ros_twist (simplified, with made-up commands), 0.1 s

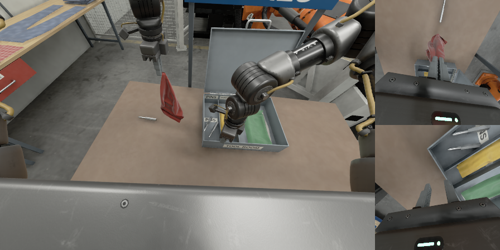R 376 -149 992, 0 1 -100, 93 -38 0, 33. L 560 129 1177, -1 0 -100, 99 -15 -1, 3. Base. Head 2 58. Camera 120 2 1492, 53 2 -85, 4 -100 0

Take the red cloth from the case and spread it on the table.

right_twist: {linear: {x: 0.000, y: 0.000, z: 0.000}, angular: {x: 0.00, y: 0.00, z: 0.00}}
right_gripper: {position: 0.033}
left_twist: {linear: {x: 0.122, y: -0.026, z: -0.064}, angular: {x: 0.00, y: 0.00, z: 0.00}}
left_gripper: {position: 0.004}
cmd_vel: {linear: {x: 0.000, y: 0.000}, angular: {z: 0.00}}
head: {pan: 0.00, tilt: 0.00}
